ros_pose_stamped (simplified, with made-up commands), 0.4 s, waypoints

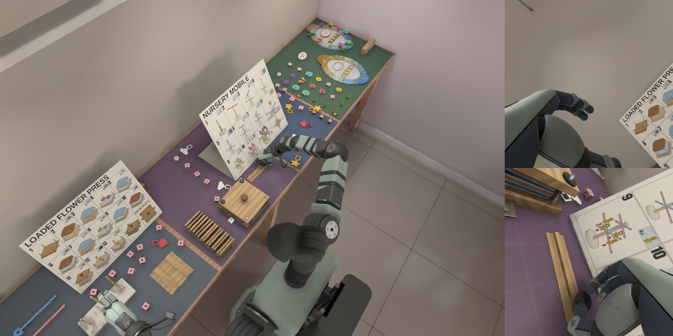R 481 -476 18, 1 0 -100, 87 50 1, 8, tips 14 23 91, 15 52 91, 6 36 57, -8 34 51. L 421 368 387, 71 0 -71, -71 -1 -71, 63, tips 12 -1 105, 20 -77 105, 5 -77 106, -8 -34 55. Base. Camera 31 314 1407, 29 -45 -84, -80 -59 4
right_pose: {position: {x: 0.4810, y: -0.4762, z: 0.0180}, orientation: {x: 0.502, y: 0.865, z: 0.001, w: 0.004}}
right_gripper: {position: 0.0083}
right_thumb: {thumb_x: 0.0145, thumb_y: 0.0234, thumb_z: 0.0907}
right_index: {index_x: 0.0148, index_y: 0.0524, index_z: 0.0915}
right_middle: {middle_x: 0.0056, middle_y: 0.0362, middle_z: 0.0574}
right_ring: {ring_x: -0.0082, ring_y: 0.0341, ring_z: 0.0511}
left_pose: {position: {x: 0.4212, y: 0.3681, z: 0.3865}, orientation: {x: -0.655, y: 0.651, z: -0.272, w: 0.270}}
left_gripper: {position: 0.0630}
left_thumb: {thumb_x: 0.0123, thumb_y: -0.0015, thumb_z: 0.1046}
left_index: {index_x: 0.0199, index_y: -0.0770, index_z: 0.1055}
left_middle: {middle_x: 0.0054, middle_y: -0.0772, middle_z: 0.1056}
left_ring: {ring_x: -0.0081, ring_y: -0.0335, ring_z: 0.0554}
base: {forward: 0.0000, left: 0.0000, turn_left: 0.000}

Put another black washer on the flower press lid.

right_pose: {position: {x: 0.4809, y: -0.4751, z: 0.0298}, orientation: {x: 0.498, y: 0.867, z: 0.001, w: -0.001}}
right_gripper: {position: 0.0000}
right_thumb: {thumb_x: 0.0145, thumb_y: 0.0279, thumb_z: 0.0885}
right_index: {index_x: 0.0153, index_y: 0.0471, index_z: 0.0890}
right_middle: {middle_x: 0.0056, middle_y: 0.0363, middle_z: 0.0538}
right_ring: {ring_x: -0.0082, ring_y: 0.0351, ring_z: 0.0479}
left_pose: {position: {x: 0.4208, y: 0.3685, z: 0.3863}, orientation: {x: -0.653, y: 0.655, z: -0.269, w: 0.270}}
left_gripper: {position: 0.0642}
left_thumb: {thumb_x: 0.0125, thumb_y: -0.0013, thumb_z: 0.1046}
left_index: {index_x: 0.0199, index_y: -0.0765, index_z: 0.1054}
left_middle: {middle_x: 0.0054, middle_y: -0.0774, middle_z: 0.1056}
left_ring: {ring_x: -0.0081, ring_y: -0.0335, ring_z: 0.0555}
base: {forward: -0.0004, left: -0.0004, turn_left: 0.000}
